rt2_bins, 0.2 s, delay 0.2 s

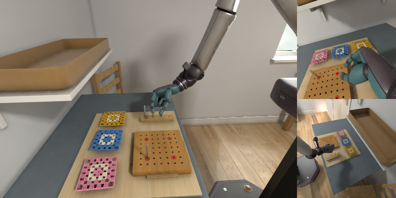R 539 -141 927, 32 70 -64, 91 -41 1, 8, tips 15 31 125, 16 63 126, 6 44 74, -10 40 66, -21 40 59. Base. Camera 591 362 1263, -3 -87 -49, -100 4 -1

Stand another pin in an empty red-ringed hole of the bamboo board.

0 116 99 121 130 127 115 234 128 128 128 128 128 128 128 128 128 128 128 128 128 128 128 128 128 128
